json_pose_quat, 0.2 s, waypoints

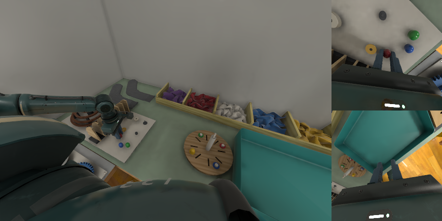R 360 -357 1101, -1 1 -100, -51 -86 0, 24. L 301 400 845, 0 0 -100, -95 -33 0, 20. Base. Head 26 43. Camera 104 36 1330, 66 32 -68, 44 -90 0
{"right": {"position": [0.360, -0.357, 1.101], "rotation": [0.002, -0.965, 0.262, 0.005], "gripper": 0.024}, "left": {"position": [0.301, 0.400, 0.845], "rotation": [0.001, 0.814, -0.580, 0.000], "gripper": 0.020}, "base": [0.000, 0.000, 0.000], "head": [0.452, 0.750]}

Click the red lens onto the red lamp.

{"left": {"position": [0.302, 0.399, 0.862], "gripper": 0.000}, "head": [0.450, 0.747]}
